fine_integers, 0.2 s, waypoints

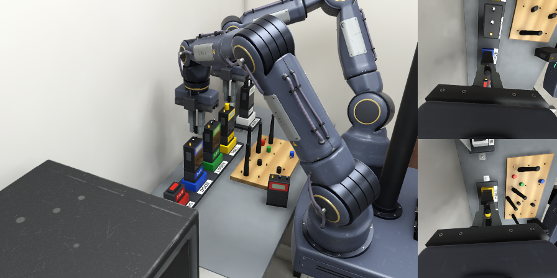R 490 -191 192, 0 0 -100, -100 -1 0, 13. L 490 36 193, 1 0 -100, -100 0 -1, 14. Base. Camera 17 915 763, 38 -77 -52, -89 -45 1
48991,-19110,19221,-22294,22100,-26,1322,49008,3601,19257,-22204,22152,-96,1364,0,0,0

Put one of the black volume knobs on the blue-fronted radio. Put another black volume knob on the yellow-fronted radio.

48996,-19138,18521,-22285,22102,-17,0,49123,3615,18466,-22211,22147,-88,0,-8,-4,0
